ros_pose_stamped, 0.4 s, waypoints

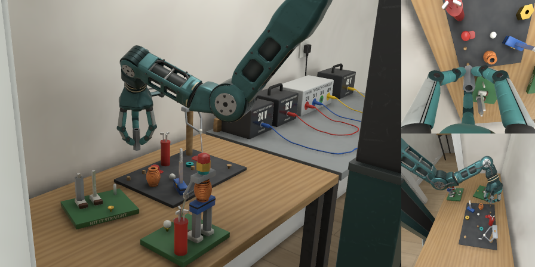R 558 75 128, 0 0 -100, -78 63 -1, 14, tips 0 -14 152, 14 8 151, -14 8 152. Camera -384 936 606, 60 -72 -34, -77 -64 2
pose: {position: {x: 0.5576, y: 0.0753, z: 0.1279}, orientation: {x: -0.430, y: 0.903, z: -0.003, w: 0.000}}
gripper: {position: 0.0142}
thumb: {thumb_x: 0.0000, thumb_y: -0.0143, thumb_z: 0.1521}
index: {index_x: 0.0137, index_y: 0.0079, index_z: 0.1514}
middle: {middle_x: -0.0139, middle_y: 0.0080, middle_z: 0.1520}

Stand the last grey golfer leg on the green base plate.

pose: {position: {x: 0.5362, y: 0.2039, z: 0.1669}, orientation: {x: -0.608, y: 0.794, z: 0.006, w: -0.004}}
gripper: {position: 0.0001}
thumb: {thumb_x: 0.0000, thumb_y: -0.0061, thumb_z: 0.1481}
index: {index_x: 0.0045, index_y: 0.0031, index_z: 0.1468}
middle: {middle_x: -0.0036, middle_y: 0.0027, middle_z: 0.1469}
